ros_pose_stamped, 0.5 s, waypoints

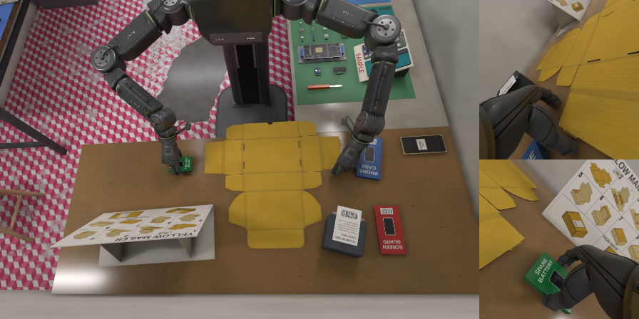R 557 -219 23, 0 0 -100, 100 6 0, 53, tips 13 7 105, 20 73 106, 5 73 105, -8 34 49, -18 33 44. L 553 385 12, 2 -1 -100, -84 54 -2, 66, tips 12 0 105, 20 -78 105, 5 -78 106, -8 -34 56, -18 -33 50. Base. Camera 966 147 1089, -37 -12 -92, -5 99 -11
right_pose: {position: {x: 0.5566, y: -0.2190, z: 0.0231}, orientation: {x: -0.685, y: -0.729, z: -0.002, w: 0.001}}
right_gripper: {position: 0.0534}
right_thumb: {thumb_x: 0.0129, thumb_y: 0.0071, thumb_z: 0.1046}
right_index: {index_x: 0.0199, index_y: 0.0732, index_z: 0.1056}
right_middle: {middle_x: 0.0053, middle_y: 0.0731, middle_z: 0.1052}
right_ring: {ring_x: -0.0079, ring_y: 0.0336, ring_z: 0.0488}
right_little: {little_x: -0.0177, little_y: 0.0330, little_z: 0.0441}
left_pose: {position: {x: 0.5534, y: 0.3848, z: 0.0118}, orientation: {x: -0.480, y: 0.877, z: -0.007, w: 0.006}}
left_gripper: {position: 0.0655}
left_thumb: {thumb_x: 0.0122, thumb_y: -0.0001, thumb_z: 0.1047}
left_index: {index_x: 0.0198, index_y: -0.0782, index_z: 0.1050}
left_middle: {middle_x: 0.0050, middle_y: -0.0784, middle_z: 0.1056}
left_ring: {ring_x: -0.0084, ring_y: -0.0336, ring_z: 0.0558}
left_little: {little_x: -0.0175, little_y: -0.0326, little_z: 0.0497}
base: {forward: 0.0000, left: 0.0000, turn_left: 0.000}

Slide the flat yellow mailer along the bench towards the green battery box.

right_pose: {position: {x: 0.5725, y: -0.3567, z: 0.0284}, orientation: {x: -0.685, y: -0.729, z: -0.002, w: 0.000}}
right_gripper: {position: 0.0387}
right_thumb: {thumb_x: 0.0138, thumb_y: 0.0197, thumb_z: 0.1036}
right_index: {index_x: 0.0193, index_y: 0.0662, index_z: 0.1055}
right_middle: {middle_x: 0.0052, middle_y: 0.0656, middle_z: 0.1044}
right_ring: {ring_x: -0.0089, ring_y: 0.0355, ring_z: 0.0471}
right_little: {little_x: -0.0180, little_y: 0.0349, little_z: 0.0425}
left_pose: {position: {x: 0.5498, y: 0.3808, z: 0.0072}, orientation: {x: -0.480, y: 0.877, z: -0.010, w: 0.003}}
left_gripper: {position: 0.0628}
left_thumb: {thumb_x: 0.0159, thumb_y: -0.0030, thumb_z: 0.1053}
left_index: {index_x: 0.0198, index_y: -0.0783, index_z: 0.1050}
left_middle: {middle_x: 0.0054, middle_y: -0.0781, middle_z: 0.1052}
left_ring: {ring_x: -0.0084, ring_y: -0.0337, ring_z: 0.0560}
left_little: {little_x: -0.0172, little_y: -0.0326, little_z: 0.0496}
base: {forward: 0.0000, left: -0.0002, turn_left: 0.000}
